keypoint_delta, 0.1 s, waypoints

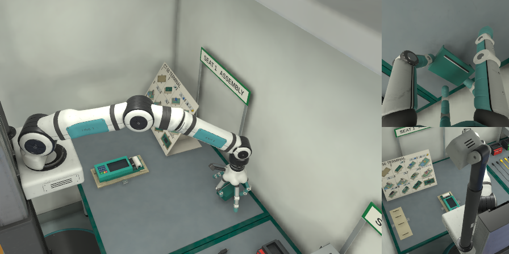R 254 1129 949, 0 100 0, 92 0 40, 77, tips 0 -47 147, 97 -32 142, 29 42 147, -24 33 146, -90 -29 145. Base. Camera 1182, 5 64 77, 100 -7 0

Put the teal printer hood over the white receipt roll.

R446480524522500492480500506t500507499i504499498m495490499r500501500l500500500 B499501500
